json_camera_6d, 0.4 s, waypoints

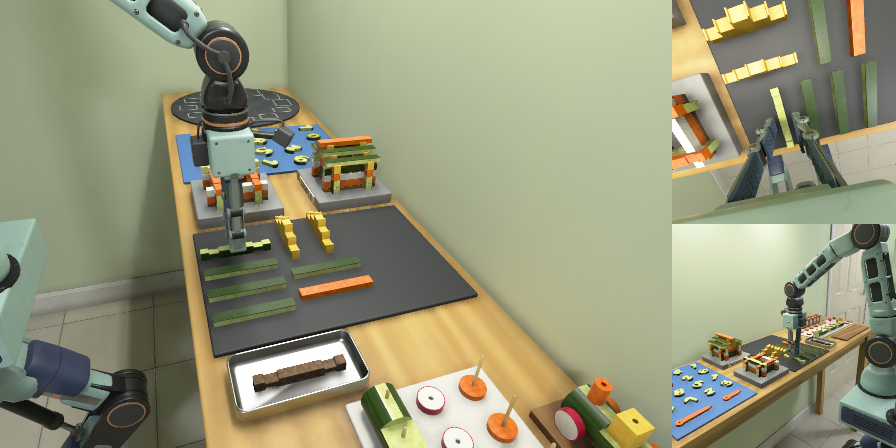R -164 15 718, -5 85 52, 35 50 -79, 29. Base. Camera 448, 5 -85 -53
{"arm": {"position": [-0.164, 0.015, 0.718], "rotation": [0.936, -0.141, 0.323, 0.349, 0.505, -0.790], "gripper": 0.029}, "base": [0.000, 0.000, 0.000]}

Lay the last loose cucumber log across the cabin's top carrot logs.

{"arm": {"position": [-0.165, 0.027, 0.727], "rotation": [0.936, -0.147, 0.319, 0.348, 0.508, -0.788], "gripper": 0.029}, "base": [0.000, 0.000, 0.000]}
